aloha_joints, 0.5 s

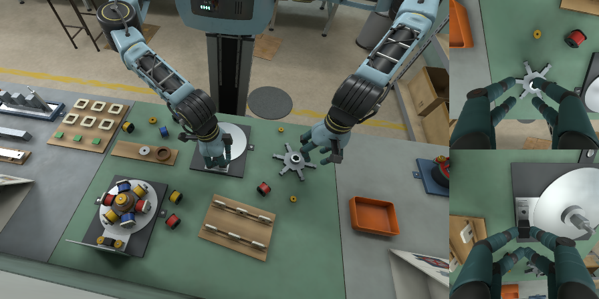R joints 83 0 -96 57 98 -71 -126, 522 80 76, -5 24 -97, -100 -1 5, 11, tips 19 -14 130, 19 14 131, -19 5 128, -19 -5 128. L joints 112 62 -124 98 98 -75 121, 482 340 117, 0 0 -100, 0 -100 0, 26, tips 19 21 131, 19 -21 131, -19 -21 131, -19 21 131. Torso joints 685. Base. Camera 839 146 647, -52 -9 -85, -19 98 0
[1.955, 1.090, -2.158, 1.707, 1.716, -1.309, 2.118, 0.23, 0.019, 0.021, 0.131, 0.019, -0.021, 0.131, -0.019, -0.021, 0.131, -0.019, 0.021, 0.131, 1.451, 0.006, -1.671, 0.988, 1.705, -1.247, -2.197, 0.10, 0.019, -0.014, 0.130, 0.019, 0.014, 0.131, -0.019, 0.005, 0.128, -0.019, -0.005, 0.128, 0.685, 0.000, 0.000, 0.000]

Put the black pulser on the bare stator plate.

[1.955, 1.090, -2.158, 1.707, 1.716, -1.309, 2.117, 0.23, 0.019, 0.021, 0.131, 0.019, -0.021, 0.131, -0.019, -0.021, 0.131, -0.019, 0.021, 0.131, 1.432, 0.010, -1.670, 0.983, 1.701, -1.228, -2.211, 0.00, 0.019, 0.007, 0.120, 0.019, -0.020, 0.110, -0.019, -0.019, 0.111, -0.019, 0.019, 0.112, 0.685, 0.000, 0.000, 0.000]
